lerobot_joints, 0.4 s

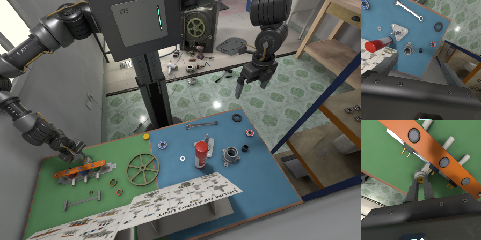R joints 71 68 -119 96 -45 -11 -107, 361 -520 56, 0 0 -100, 67 -74 0, 14. L joints 117 31 -121 93 -73 22 149, 565 287 384, 0 0 -100, 0 100 0, 110. Torso joints 941. Base. Camera 904 -126 852, -56 18 -81, 39 92 -6
{"right_j1.pos": 71.3, "right_j2.pos": 68.5, "right_j3.pos": -118.6, "right_j4.pos": 96.0, "right_j5.pos": -44.7, "right_j6.pos": -11.1, "right_j7.pos": -107.4, "right_grip.pos": 13, "left_j1.pos": 117.3, "left_j2.pos": 31.2, "left_j3.pos": -121.0, "left_j4.pos": 92.8, "left_j5.pos": -72.8, "left_j6.pos": 22.3, "left_j7.pos": 148.7, "left_grip.pos": 100, "t1.pos": 940.7, "forward.pos": 0.0, "left.pos": 0.0, "turn_left.pos": 0.0}

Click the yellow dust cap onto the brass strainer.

{"right_j1.pos": 77.3, "right_j2.pos": 70.5, "right_j3.pos": -115.9, "right_j4.pos": 106.9, "right_j5.pos": -54.5, "right_j6.pos": -14.4, "right_j7.pos": -99.5, "right_grip.pos": 48, "left_j1.pos": 117.2, "left_j2.pos": 31.2, "left_j3.pos": -121.1, "left_j4.pos": 92.7, "left_j5.pos": -72.7, "left_j6.pos": 22.3, "left_j7.pos": 148.5, "left_grip.pos": 100, "t1.pos": 940.7, "forward.pos": -0.3, "left.pos": 0.0, "turn_left.pos": 0.0}
